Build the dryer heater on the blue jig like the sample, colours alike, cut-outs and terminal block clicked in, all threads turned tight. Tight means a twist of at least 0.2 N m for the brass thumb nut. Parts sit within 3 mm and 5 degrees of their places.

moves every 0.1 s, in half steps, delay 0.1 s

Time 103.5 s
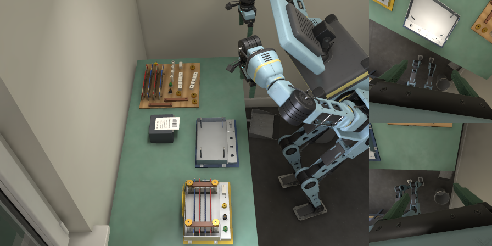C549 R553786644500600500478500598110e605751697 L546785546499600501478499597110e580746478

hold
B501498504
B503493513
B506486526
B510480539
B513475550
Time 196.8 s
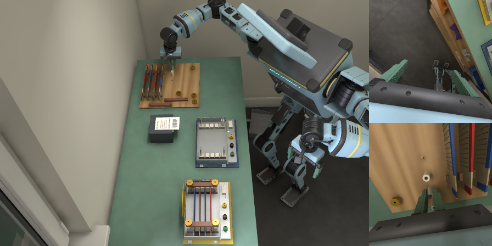C549 R458851659500600500400500505014e522785698 L591812461499600500435499576110e666774451

R502430493e502502501
R509430471500494500500e495502497
R519440446500488500500e485504491
R528456425502480500500 L500502500
R533470411502472500500
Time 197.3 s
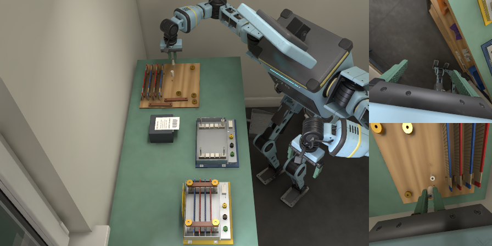C549 R460834650499600500400500499014e522785697 L591812461499600500435499576110e666774451

R535480402500468500500
R536484400500468498500
R536488400500470498500
R537488402498470500500
R537488402498470500500
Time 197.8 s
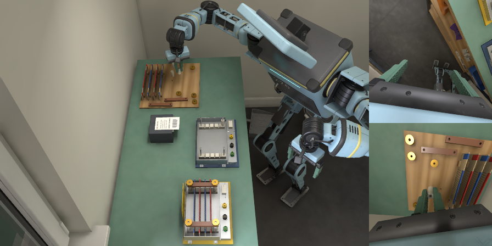C549 R470829624500600501404500470014e510787689 L591812461499600500435499576110e666774451

R537486402500468498500
R536488400500468498500
R536488400500468500500e447502423
R537488402500468500500e452496415
R537486402500470500500e455498412
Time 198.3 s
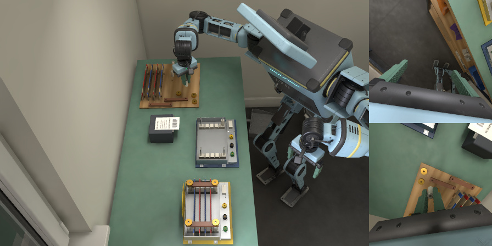C549 R479826596500600501418500443014e496789671 L591812461499600500435499576110e666774451

R537488402500470498500e460500407
R536488400500470500500e465500404
R536488400498468500500e473498402
R537494402500470500500e480496398
R534504407500476500500e487496408
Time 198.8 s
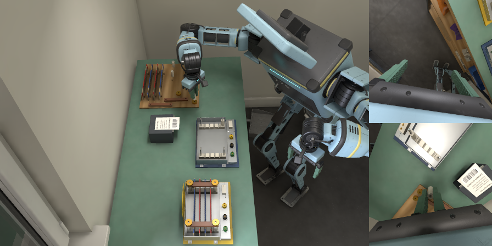C549 R489823569500600501437501422014e485788645 L591812461499600500435499576110e666774451

R530516416498482500500e494488421
R520530441498490499500e499494447
R511538468e500504475
R505536488e500514492
R501524498
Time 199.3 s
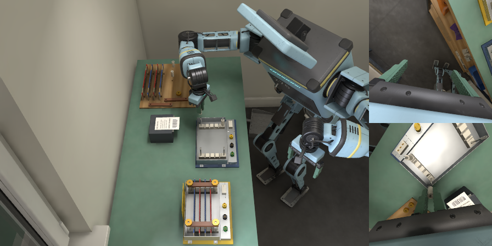C549 R494829553501600500446501416014e483787628 L591812461499600500435499576110e666774451

R500512500
R500506500
hold
hold
hold
R500506498500500502500
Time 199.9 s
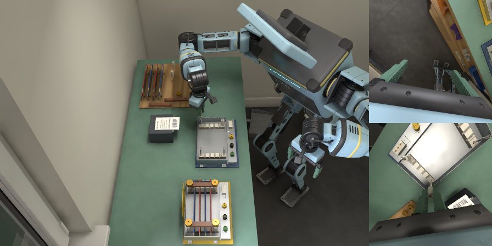C549 R494832553501600500446500416014e483789628 L591812461499600500435499576110e666774451

R500514498499500502500
R500520498
R498520500
hold
R500504500
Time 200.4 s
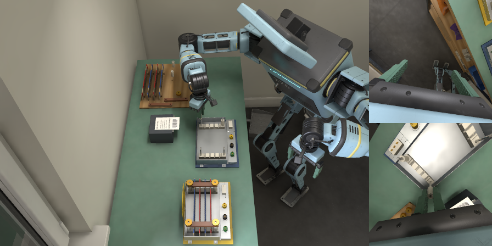C549 R494836552500600500446500416014e483791628 L591812461499600500435499576110e666774451

hold
R500500500
R500502500
R500514500
R500532500
R500548500
R500552500
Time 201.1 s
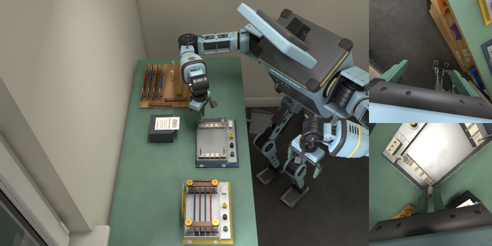C549 R494839552500600499446499416014e483793628 L592812461499600500435499576110e666774451

R500546500
R500532500
R500516500
hold
hold
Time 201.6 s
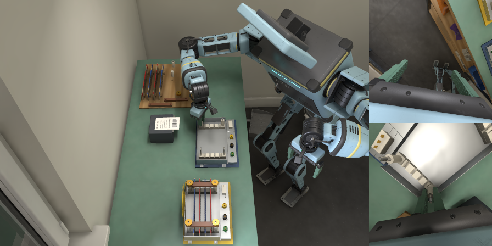C549 R494849552500600499446499416014e484797628 L592812461499600500435499576110e666774451

R500504500500500500512
hold
hold
hold
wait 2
R500482500
